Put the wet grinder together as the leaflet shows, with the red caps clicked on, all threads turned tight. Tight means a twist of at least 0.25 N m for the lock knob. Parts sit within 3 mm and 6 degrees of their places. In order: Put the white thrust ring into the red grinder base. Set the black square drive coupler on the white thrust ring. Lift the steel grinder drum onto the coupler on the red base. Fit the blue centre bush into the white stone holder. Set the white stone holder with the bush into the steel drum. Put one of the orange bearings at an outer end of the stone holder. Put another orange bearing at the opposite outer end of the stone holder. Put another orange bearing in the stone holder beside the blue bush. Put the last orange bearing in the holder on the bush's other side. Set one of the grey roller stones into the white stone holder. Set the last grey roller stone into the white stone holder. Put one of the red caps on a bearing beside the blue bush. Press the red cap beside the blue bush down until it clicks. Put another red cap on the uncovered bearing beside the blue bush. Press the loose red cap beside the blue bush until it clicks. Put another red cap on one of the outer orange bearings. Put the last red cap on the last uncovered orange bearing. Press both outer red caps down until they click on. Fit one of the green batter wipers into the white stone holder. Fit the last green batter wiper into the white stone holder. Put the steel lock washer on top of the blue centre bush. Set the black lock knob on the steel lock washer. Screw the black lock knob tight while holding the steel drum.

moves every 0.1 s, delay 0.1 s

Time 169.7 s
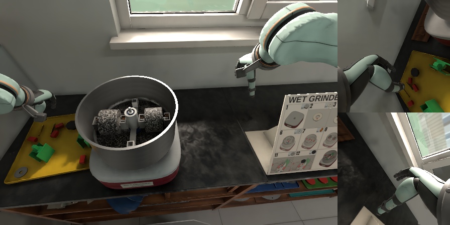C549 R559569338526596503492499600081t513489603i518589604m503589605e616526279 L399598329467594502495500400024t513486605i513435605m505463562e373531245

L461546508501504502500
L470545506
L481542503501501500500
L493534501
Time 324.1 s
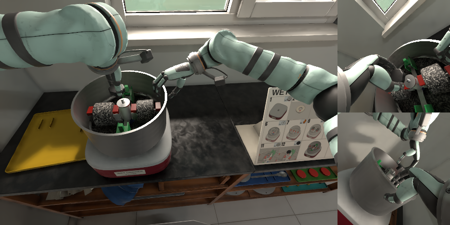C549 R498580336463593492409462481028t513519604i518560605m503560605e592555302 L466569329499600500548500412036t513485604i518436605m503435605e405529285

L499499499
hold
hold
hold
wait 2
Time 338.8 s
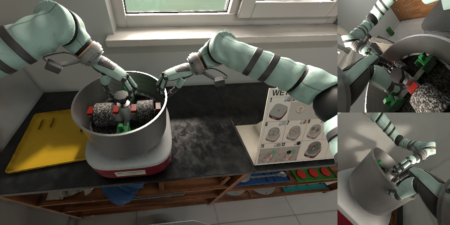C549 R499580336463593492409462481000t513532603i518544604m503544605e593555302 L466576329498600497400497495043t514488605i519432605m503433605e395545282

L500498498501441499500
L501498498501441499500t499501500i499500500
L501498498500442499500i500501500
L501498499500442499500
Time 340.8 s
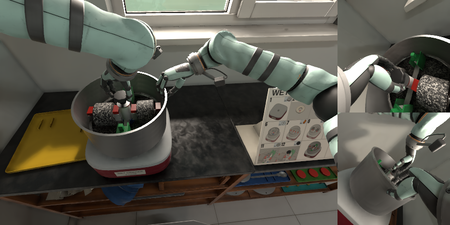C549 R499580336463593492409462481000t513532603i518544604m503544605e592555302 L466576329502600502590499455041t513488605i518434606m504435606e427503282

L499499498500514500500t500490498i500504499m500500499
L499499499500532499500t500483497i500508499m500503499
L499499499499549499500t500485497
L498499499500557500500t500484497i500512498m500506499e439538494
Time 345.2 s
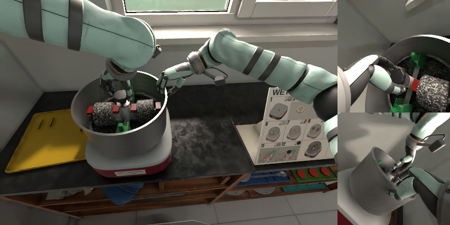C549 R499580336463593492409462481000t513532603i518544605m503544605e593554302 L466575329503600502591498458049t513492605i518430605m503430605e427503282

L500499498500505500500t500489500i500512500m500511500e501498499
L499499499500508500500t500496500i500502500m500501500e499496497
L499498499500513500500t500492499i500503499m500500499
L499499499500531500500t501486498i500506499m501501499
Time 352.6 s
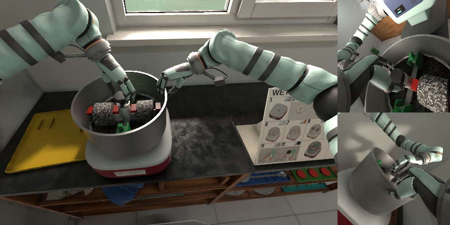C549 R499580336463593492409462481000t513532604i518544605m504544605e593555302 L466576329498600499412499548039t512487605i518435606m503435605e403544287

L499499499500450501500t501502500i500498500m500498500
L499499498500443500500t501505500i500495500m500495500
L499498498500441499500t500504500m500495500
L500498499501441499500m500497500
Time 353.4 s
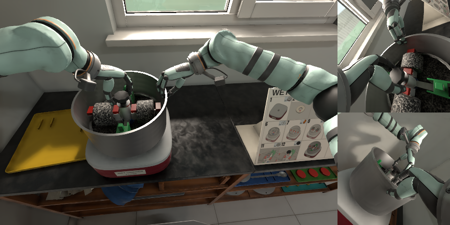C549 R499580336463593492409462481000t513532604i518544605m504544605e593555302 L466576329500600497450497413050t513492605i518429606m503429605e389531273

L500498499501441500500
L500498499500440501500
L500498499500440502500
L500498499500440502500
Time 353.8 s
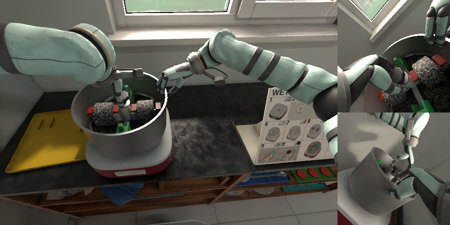C549 R499580336463593492409462481000t513532604i518544605m504544605e593555302 L466576329504600499536497407050t513492605i518430606m503429605e404517280

L500498498500445501500e563465504
L500497498500465501500
hold
hold
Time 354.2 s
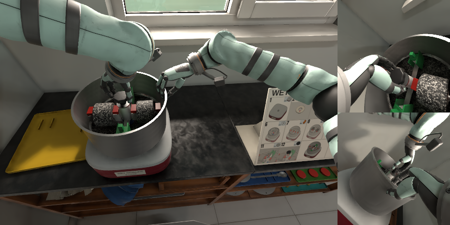C549 R498580336463593492409462481000t513532604i518544605m504544605e592555302 L466577329503600502590498456050t513492605i518430606m503429605e426503282

hold
L499499499500502500500t500498500i500502500m501503500e502500500
L500499499500504500500t500492500i500508500m501509500e501498498
L500498498500508500500t500488500i500511500m500512500e499498498
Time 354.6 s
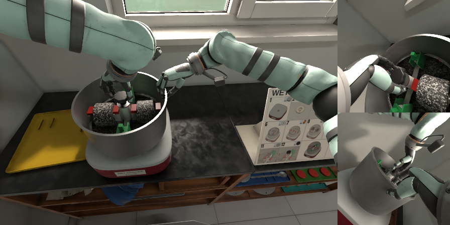C549 R499580336463593492409462481000t513532604i518544605m504544605e593555302 L466576329502600502590499456049t513492605i518430606m503430605e428503282

L499498498500514500500t500497500i500502500m500501500
L499499499500531500500t500493499i500504499m500500499
L500499499500549500500t500486497i499507498m500502498
L499499498500557499500t500484497i499510498m500504498e438538494
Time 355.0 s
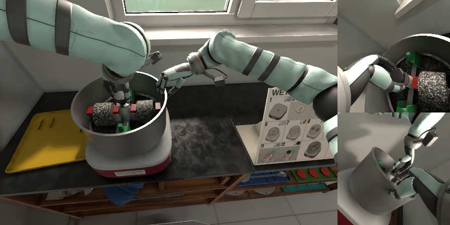C549 R498580336463593492409462481000t513532604i518544605m504544605e592555302 L466576329502600501575499434039t514487605i518435606m503435606e421504280

L499499498500559499500t500483497i499512498m500507499
L499498499500559499500t499485497i500513498
L499498499500559499500
L499499499500560499500
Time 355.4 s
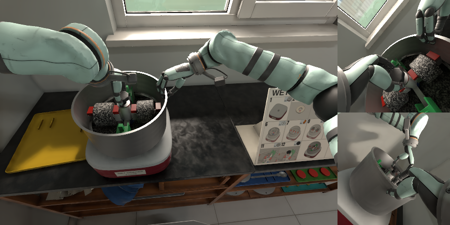C549 R499580336463593492409462481000t514532604i518544605m504544605e593555302 L466576329502600498498498400037t514485605i517435605m503436605e397519276

L499499499500560499500
L499499499500559499500
L499499499500559499500
L500499499500559499500
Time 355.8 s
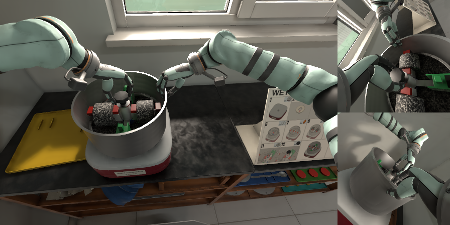C549 R499580336463593492409462481000t514532604i518544605m504544605e593555302 L466577329499600497421497439037t513485605i518435605m503436605e389532273

L500499499499559499500
Rt502514494m499493496 L500498499499556499500
L500498498499551499500
L500498498500536500500e529513521
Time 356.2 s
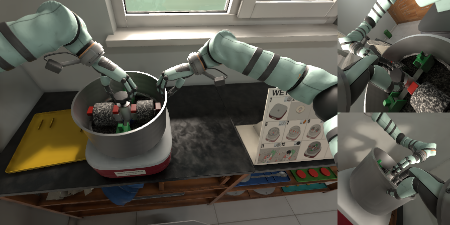C549 R499580336463593492409462481000t514532604i518544605m504544605e593555302 L466577329498600498402498522037t513485604i518435605m503435605e397541283

L500498499500516500500
L500498498500504500500
hold
hold
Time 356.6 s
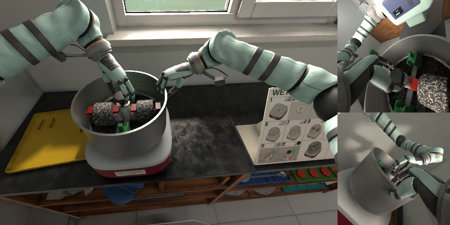C549 R499580335463593492409462481000t513532604i518544605m502544605e593554302 L466576329498600498415499552037t512485604i518436605m503436605e404545288

hold
hold
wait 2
L500497498500499500500t500488498i499508499m501504499
L500497498500497500500t500497500i500502500m500501500
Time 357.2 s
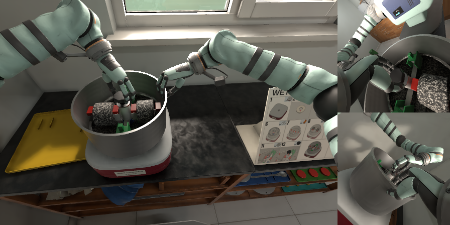C549 R499580335463593492409462481000t513532604i518544605m502544605e593555302 L466576329498600498415499552037t512485604i518436605m503436605e404544288

L500498499500493500500t500501500i500499500m500499500
L500498499500486500500t500501500i500499500m500499500
L500498498500467501500t501501500i500498500m500498500
L499499498500450501500t501502500i500497500m500497500
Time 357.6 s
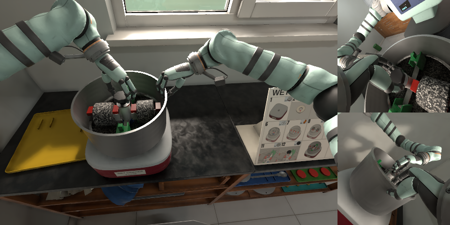C549 R499580335463593492409462481000t513532604i518544605m502544605e593555302 L466576329497600498406498535040t512488605i518434606m503435606e402545287

L499499499501443500500t501505500i500495500m500495500
L499498499501441499500t500504500i500497500
L500498499501441499500
L500499498501441500500
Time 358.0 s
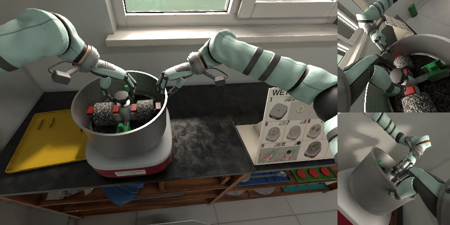C549 R499580336463593492409462481000t513532604i518544605m502544605e593555302 L466576329499600497412497452048t512492605i518430606m503430606e390540276

Rt501513495 L501498498500441500500
L501498499500441499500
L500498499501441499500
L500498499501441500500
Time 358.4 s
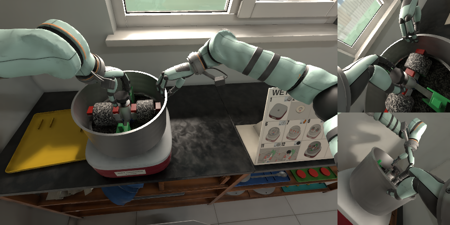C549 R499580336463593492409462481000t513532604i518544605m502544605e593555302 L466576329503600497482497402049t512492605i518430606m503430606e392527274

L500498499500441501500
L500498499500440501500
L500498499500440502500
L500498498500445502500e565465504
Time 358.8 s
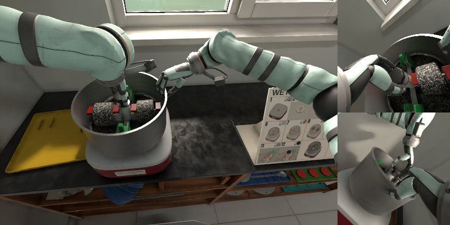C549 R499580336463593492409462481000t513532604i518544605m502544605e593555302 L466576329504600500565498424049t512492605i518430606m503430606e410513281

L500497498500465501500
hold
hold
hold
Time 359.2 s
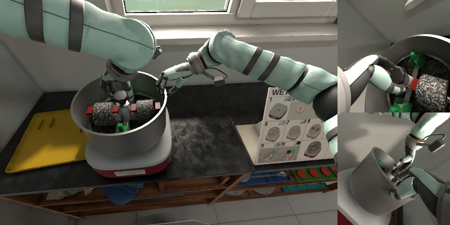C549 R498580336463593492409462481000t513532604i518544605m502544605e592555302 L466576329503600502590498457049t512492605i518430606m503430606e427503282

hold
hold
L500499499
L499500499
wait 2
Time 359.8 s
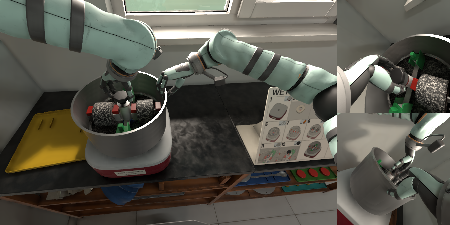C549 R499580336463593492409462481000t513532604i518544605m502544605e593555302 L466576329503600502590498457049t512492605i518430606m503430606e428503282

hold
L500498499500501500500t500494500i500505500m500506500e504497499
L500498499500504500500t500489500i500511500m500512500e503496498
L500498498500508500500t500496500i500502500m500501500e498498498
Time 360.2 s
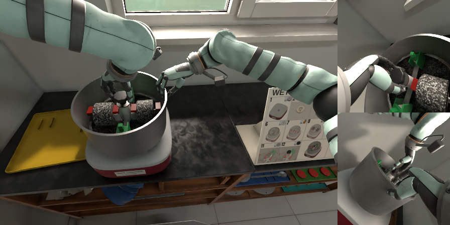C549 R499580336463593492409462481000t513532604i518544605m502544605e593555302 L466576329502600501590498456044t512490605i518433606m503433606e428502282

L499499498500513500500t501492499i499504499m500501499
L500499499500531500500t501487497i499508498m501503498
L500499499500550500500t500485497i499511498
L499499499500557499500t500484497i500513498m500507499e437538494
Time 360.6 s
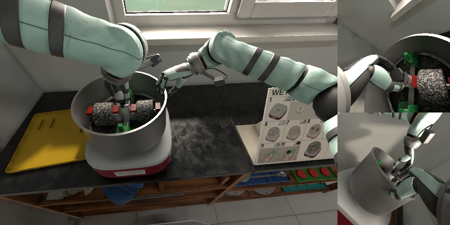C549 R498580336463593492409462481000t513532604i518544605m502544605e592555302 L466576329502600500568498427037t513485604i517434605m503435605e422503280

L499499499500558499500
L499499499500559499500
L500499499500559499500
L500499498500559499500
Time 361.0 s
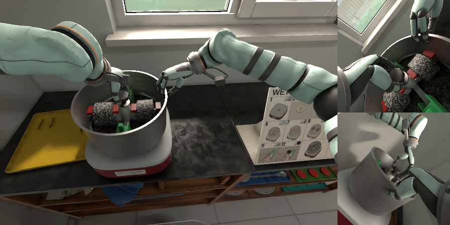C549 R499580336463593492409462481000t513532604i518544605m502544605e593554302 L466576329502600497486498401037t513485604i518435605m503436605e397519275

L500499499500559499500
L500499499500559499500
L500499499500559499500
L500499499499559499500
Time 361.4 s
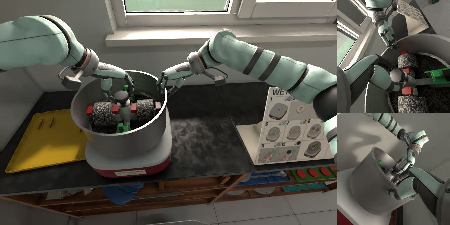C549 R499580336463593492409462481000t513532604i518544605m502544605e593554302 L466576329499600498414498448037t513485605i518435605m503436605e389531273

L501499499499559499500
Rt501513495i499492496m502492496 L501499498499556499500t499485497
L501498498499553500500
L501498498499537500500e531512522
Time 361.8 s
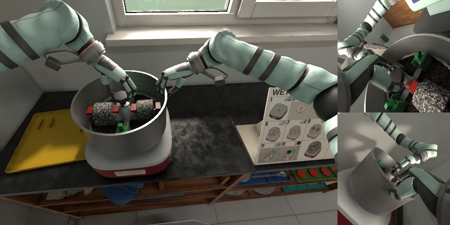C549 R499580335463593492409462481000t513532604i518544605m504544605e593554302 L466576329498600499408499540036t513485604i518435605m503436605e401542286

L501499498500515500500
hold
hold
Lt500486497i500511498m501505498
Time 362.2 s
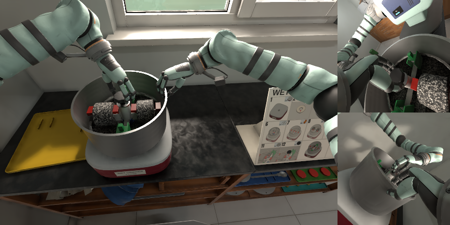C549 R499580335463593493409462481000t513532604i518544604m504544605e593554302 L466576329498600499415499552037t512485604i518435605m503436605e404544288

L500498499500498500500t500493499i500505499m500502499
L500498499500493500500t501500500i500499500m500499500
L500499498500485500500t500501500
L500499498500467500500t500501500i500498500m500498500
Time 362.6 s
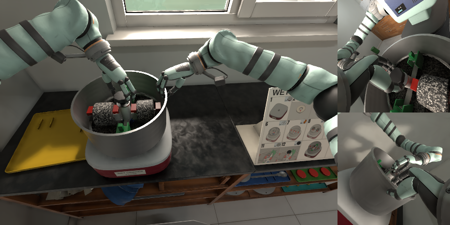C549 R499580335463593492409462481000t513532604i518544604m504544605e593554302 L466576329498600499411499545039t512487605i518434605m503435605e403544287

L500499499500451500500t500502500i500498500m500497500
L499498498500443500500t501503500i500496500m500496500
L499498498500441500500t501505500i500496500m500496500
L500498499500442499500t501503500
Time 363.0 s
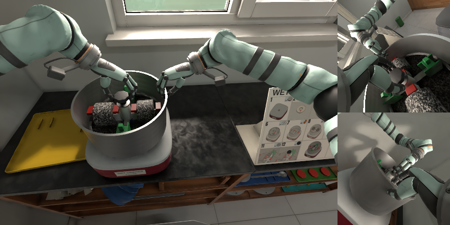C549 R499580335463593492409462481000t513532604i518544604m504544605e593554302 L466577329498600497404497473045t512489605i518431605m503432605e392542278

L501498499501442499500i499499500
L501498498500442500500
L501498498500442500500m501500500
L500498499501441500500
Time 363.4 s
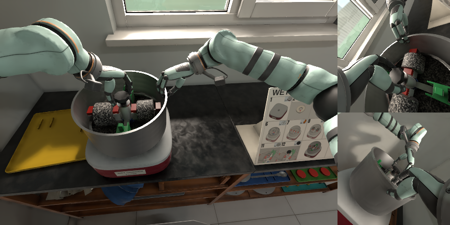C549 R499580336463593492409462481000t513532604i518544604m504544605e593555302 L466577329501600496459497409049t513491605i518429605m503430605e389530273

L500498499501441500500
L501498499500441501500
L501498499500441501500
L500498499500441501500
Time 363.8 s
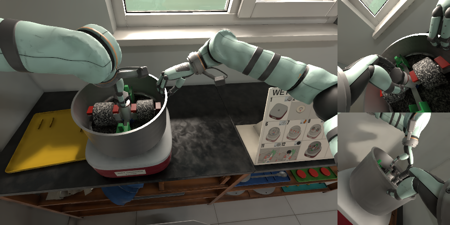C549 R499580336463593492409462481000t513532604i518544604m504544605e593555302 L466577329504600499545497410049t513491605i517430605m504430605e404517280

L500498498500445502500e564464504
L500497498500465502500
hold
Rt502513495m500493496 L499498498500498500500
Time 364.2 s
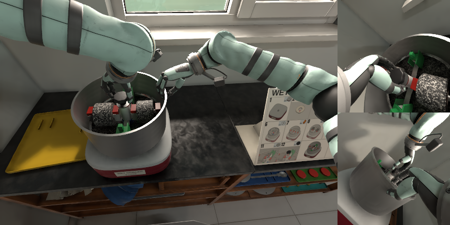C549 R498580336463593492409462481000t513532604i518544604m504544605e592555302 L466577329502600502589499455049t513492605i517430605m504430605e426503282

hold
Lt500497500i500503500m500503500
L500499499500501500500t500492500i500508500m500508500e503498499
L500499499500502500500t500495500i500506500m500506500e505496498
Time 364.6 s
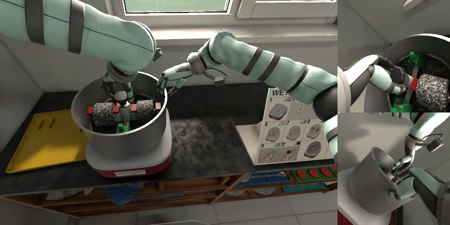C549 R499580336463593492409462481000t513532604i518544604m505544605e593555302 L466577329503600502589499455044t513489605i517432605m504433605e428502281

L500498499500502500500t500492499i500505499m500502499e503498499
L500498498500503500500t501482496i500511498m500504498e502498499
L500498498500507500500t502471492i500517496m500508498
L499498499500512500500i500518496m500509498
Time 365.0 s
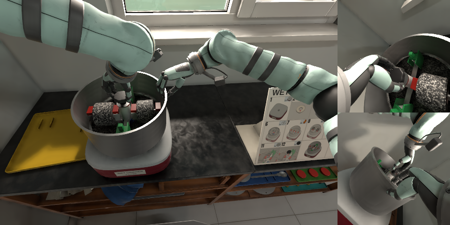C549 R499580336463593492409462481000t513532604i518544604m505544605e593555302 L466577329502600501587499451037t513485604i518435605m504435605e428501280

L499499499500526500500t502471491i499521495m500511498
L499499499500541500500
L499499499500548499500e446532497
L499499499500548499500i500520495
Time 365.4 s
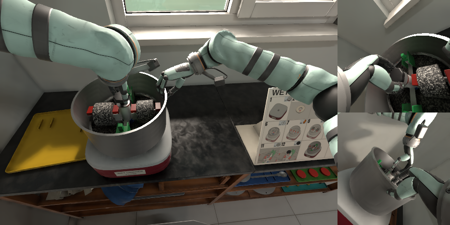C549 R499580336463593492409462481000t513532604i518544604m505544605e592555302 L466577329503600500555499417036t513484604i517436605m503436605e417505279

L499499499500548499500
L500499498500549500500
L500499499500549500500
L500499499500549499500
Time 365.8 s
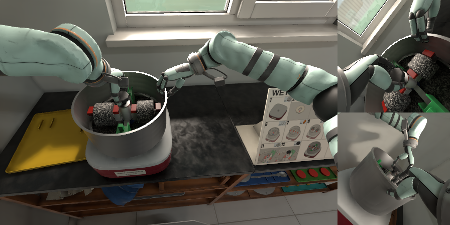C549 R499580336463593492409462481000t513532604i518544604m505544605e593555302 L466577329501600498486498401035t514484604i517436605m503437605e397519275

L500499498500549499500
L501499498500545499500t497471490
L502499498500529499500
L502498498t493472491i501521495
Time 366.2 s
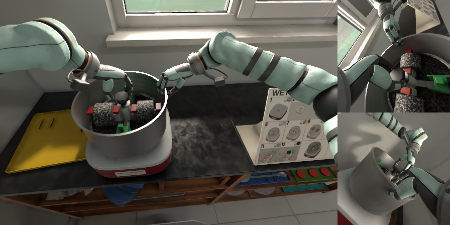C549 R499580336463593492409462481000t514532604i518544604m505544605e593555302 L466577329501600497428499431035t520484604i516435605m502438605e389529272

Rt502514495i498493497m499493496 L502498497500503500500
Lt491471491
Lt495479495i501516497m501506499
L502497497t497493499i500506500m501502500
